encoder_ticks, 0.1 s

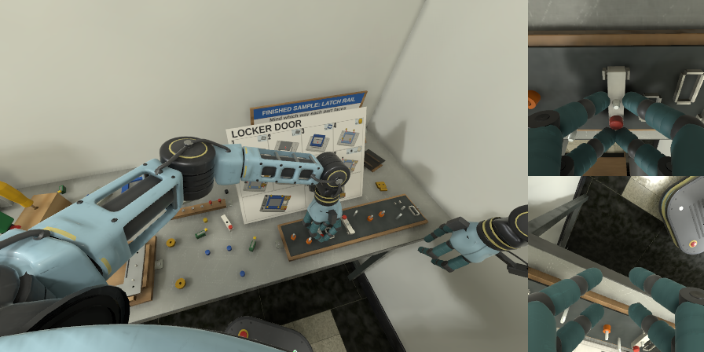R joints 58 85 -74 114 87 -66 -121, 414 -348 91, 11 18 -98, -85 52 0, 22, tips 18 -19 131, 19 19 131, -19 19 131, -19 -19 131. L joints 75 1 -98 68 -86 75 4, 415 -80 39, -23 -12 -97, 47 -88 0, 10, tips 19 13 131, 19 -13 131, -19 -6 130, -19 6 130. Torso joints 767. Base. Camera 128 17 612, 61 16 -77, 25 -97 0
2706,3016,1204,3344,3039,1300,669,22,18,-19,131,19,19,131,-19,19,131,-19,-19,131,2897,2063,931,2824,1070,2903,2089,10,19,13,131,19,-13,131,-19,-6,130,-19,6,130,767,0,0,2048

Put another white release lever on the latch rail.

2706,3016,1204,3344,3039,1300,669,33,18,-25,131,19,25,131,-19,25,131,-19,-25,131,2899,2066,932,2828,1071,2904,2091,11,19,14,131,19,-15,131,-19,-8,130,-19,7,130,767,0,0,2048
